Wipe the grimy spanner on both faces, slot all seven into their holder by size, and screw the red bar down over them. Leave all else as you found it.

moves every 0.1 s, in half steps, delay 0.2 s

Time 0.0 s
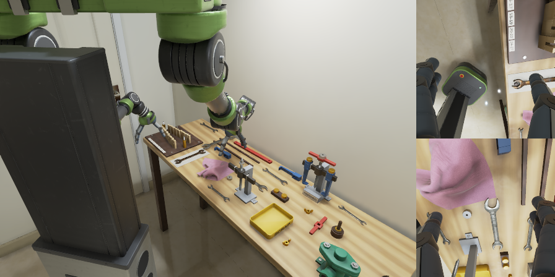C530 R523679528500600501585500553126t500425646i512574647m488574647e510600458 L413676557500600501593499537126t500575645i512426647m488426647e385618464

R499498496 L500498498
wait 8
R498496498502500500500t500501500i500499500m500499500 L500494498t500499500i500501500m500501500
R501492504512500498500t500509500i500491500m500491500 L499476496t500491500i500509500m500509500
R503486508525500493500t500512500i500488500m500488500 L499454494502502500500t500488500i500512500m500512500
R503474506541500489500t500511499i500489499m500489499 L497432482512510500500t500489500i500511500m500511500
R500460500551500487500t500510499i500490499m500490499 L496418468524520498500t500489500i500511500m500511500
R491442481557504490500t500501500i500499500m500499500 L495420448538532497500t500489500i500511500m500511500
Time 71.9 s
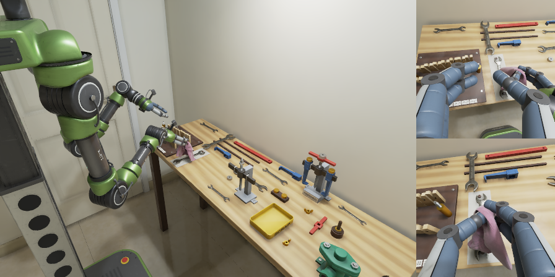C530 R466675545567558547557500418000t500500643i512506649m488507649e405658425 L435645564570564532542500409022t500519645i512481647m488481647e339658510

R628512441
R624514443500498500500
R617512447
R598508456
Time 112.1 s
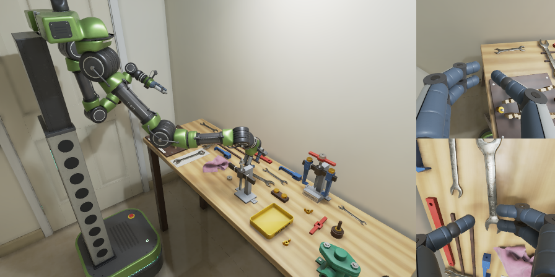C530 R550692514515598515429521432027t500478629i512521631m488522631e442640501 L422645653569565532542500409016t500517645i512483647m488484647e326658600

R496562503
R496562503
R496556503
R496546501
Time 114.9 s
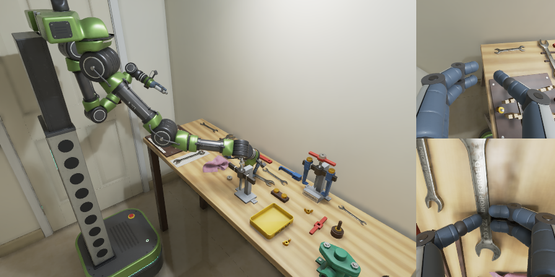C530 R550708514515598514429520432009t500487629i512513631m488513631e444640502 L422645653569565532542500409022t500520645i512481647m488481647e326658600

R486396513504494497500t500512492i500490495m500491495
R465392531507486493500
R440404549510476490500t500513491i500489494m500490495
R417426568516468487500
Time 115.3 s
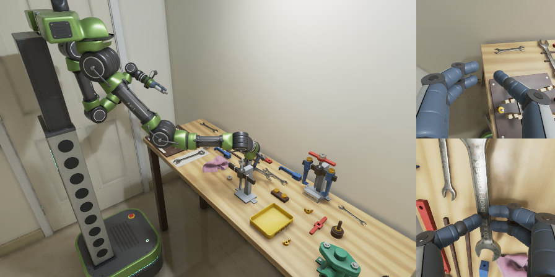C530 R548692516516597516432523431009t500487629i512513631m488513631e440642502 L422645653569565532542500409022t500520645i512481647m488481647e326658600

R406444578520464484500t500514490m500490494
R401456585521460482500
R399460585521460482500t500515490i500488493m500489494
R400462587521458482500
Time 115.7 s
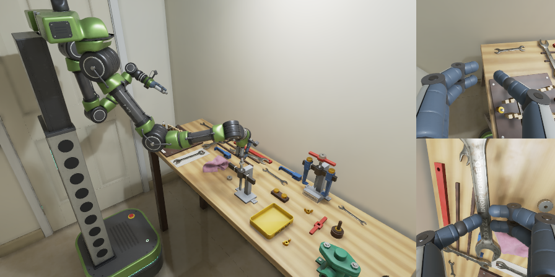C530 R534681529520594529449535422009t500487629i512513631m488513631e428649504 L422645653569565532542500409022t500520645i512481647m488481647e326658600

R400462587521458482500t500516488i500487492m500488493
R402462587521458482500
R401462585521460482500
R402464587522460484500t500517487i500486491m500487492
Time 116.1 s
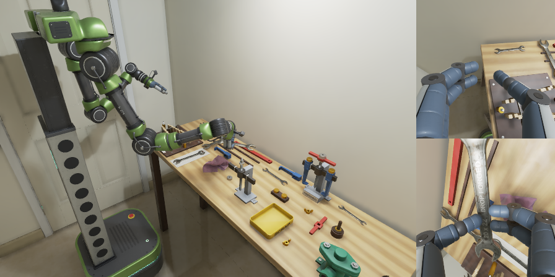C530 R519675542521588542470547417009t500487629i512513631m488513631e416654506 L422645653569565532542500409022t500520645i512481647m488481647e326658600

R400464587522460484500
R402464587524458484500
R401462585523458482500t500519486i500485491m500486492
R404462586523458482500
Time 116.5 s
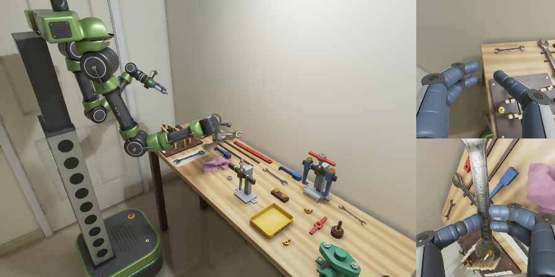C530 R503669557518580557494558419009t500487629i512513631m488513630e407656507 L422645653569565532542500409022t500520645i512481647m488481647e326658600

R402462587521460482500t500519485i500484490m500485491
R402464587521460482500
R401462585522460484500 L497498496
R403464584522460484500 L500492486491504497500
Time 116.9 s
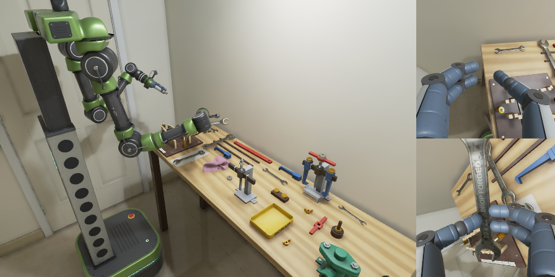C530 R484662574510570571523568430009t500487629i512513631m488513631e400657509 L422645653569565532542500409022t500520645i512481647m488481647e326658600

R404462586522458484500 L503482469481510497500
R404462586523458482500 L507470450469518495500
R404462586523458482500 L510462433458524493500
R404464586521460482500 L514456418450528493500
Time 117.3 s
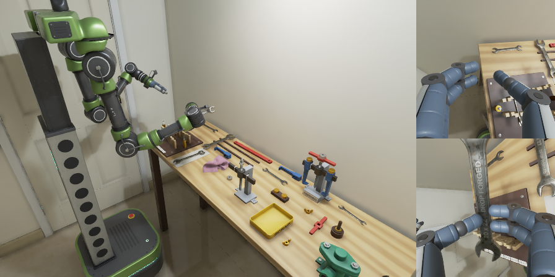C530 R470657587500561579542572444009t500487629i512513631m488513631e397657510 L422643650571566526540494408022t500520645i512481647m488481647e328658601

R406464586522460484500 L515454410444530492500
R409464581522462484500 L513454410444530492500
R416466576520464484500 L512456417448528491500
R430470563516470487500 L510464431458524493500
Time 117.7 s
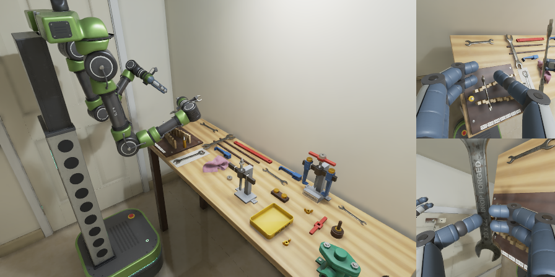C530 R454650602487552584560572465009t500487629i512513631m488513631e398657512 L425636636575566495524466409022t500520645i512481647m488481647e331657605

R444476549512476490500 L507472448468518493500
R466486528 L505484469481512495500
R484492513
R494496503502498500500
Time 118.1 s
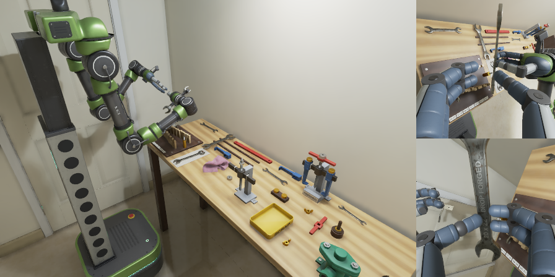C530 R442646614476546586571569483009t500487629i512513631m488513631e400657515 L427630624575558469511443419022t500520645i512481647m488481647e332657605

L497498496500500500500
hold
hold
L514506498
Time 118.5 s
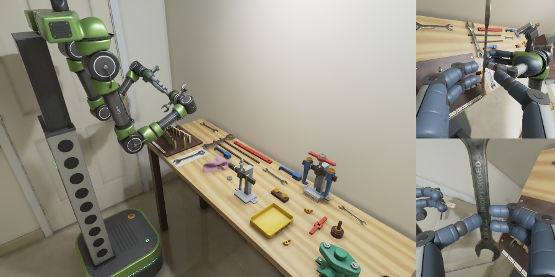C530 R441645614475545586571569485009t500487629i512513631m488513631e400657515 L427630623575558467510442419022t500520645i512481647m488481647e332657605

L530512495
L549522491
L559528490498500502500
L561532487
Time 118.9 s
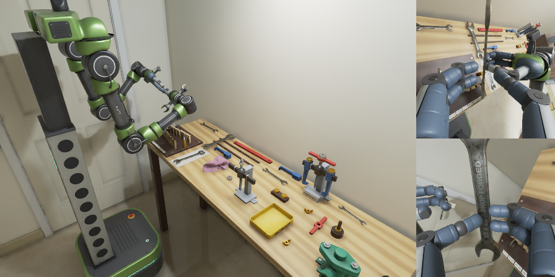C530 R441645614475545586571569485009t500487629i512513631m488513631e400657515 L431632622575558467510442419022t500520645i512481647m488481647e334657606

L554530484
L542528484
L532524484
L520516488
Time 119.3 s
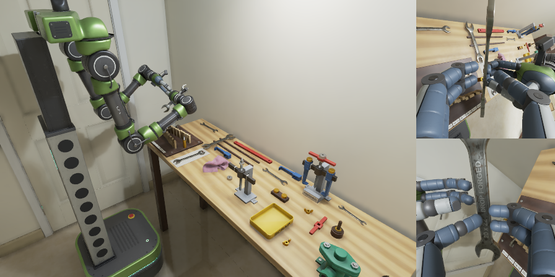C530 R441645614475545586571569485009t500487629i512513631m488513631e400657515 L442638620574559467510441420022t500520645i512481647m488481647e337656607

hold
R498498498
hold
hold
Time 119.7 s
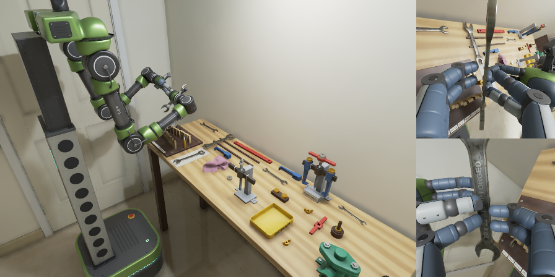C530 R441645614475545586571569485009t500487629i512513631m488513631e400657515 L444639619574558467510442420022t500520645i512481647m488481647e338656606

hold
hold
L496498501
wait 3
Lt500496500i500504500m500505500
Lt500495500i500505500
L500498498t500495500i500505500m500506500
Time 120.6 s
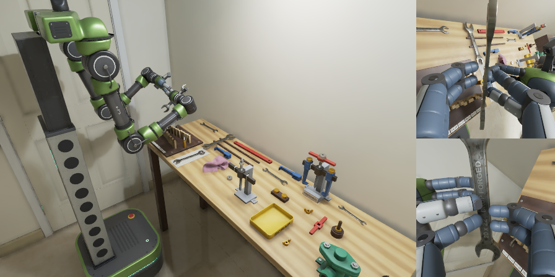C530 R441645614475545586571569485009t500487629i512513631m488513631e400657515 L443639619574558467510442420021t500520645i512482647m488482647e338656606

Lt500495500i500505500m500506500
Lt500495500i500505500m500506500
L498500498t500495500i500505500m500506500
Lt500495500i500505500m500506500
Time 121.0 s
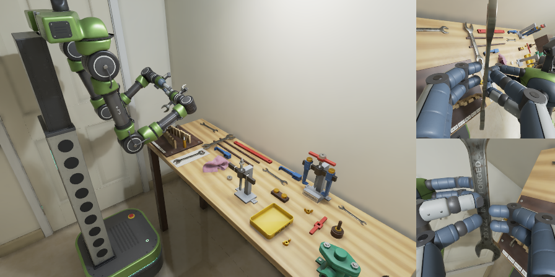C530 R441645614475545586571569485009t500487629i512513631m488513631e400657515 L444639619574558467510442420009t500514646i512487647m488488647e338656606

Lt500495500i500505500m500506500
Lt500499499i500501499m500502499
Lt500487493i500509495m500511494
Lt500476485i500518490m500520489
Lt500469479i500524486m500526485
L498498498t500470480i500524487
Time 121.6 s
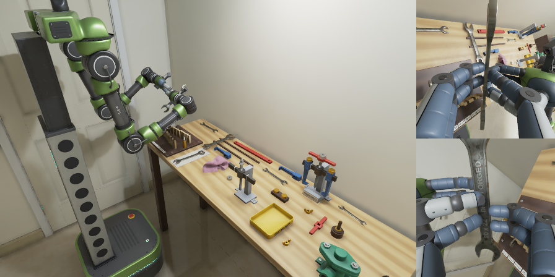C530 R441645614475545586571569485009t500487629i512513631m488513630e400657515 L444639619574558467510442420000t500510645i512492646m488493647e338656606

Lt500471481
hold
hold
hold
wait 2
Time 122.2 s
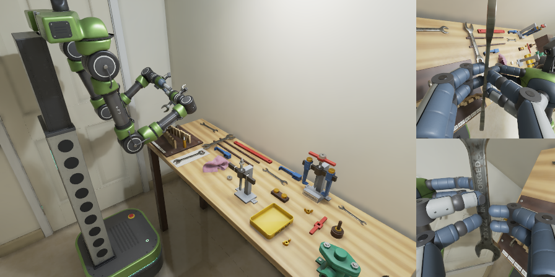C530 R441645614475545586571569485009t500487629i512513631m488513630e400657515 L444639619574559467510442419000t500508644i512492646m488493647e338656606

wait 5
Rt500511493i500491495m500492496
R499498496t500499500i500499500m500499500 L497498496
Rt500498500i500501500m500501500
Rt500497500i500503500m500503500
Rt500496500i500505500m500505500 L498496498t500472483m500526485
R497496496t500492500i500509500m500508500
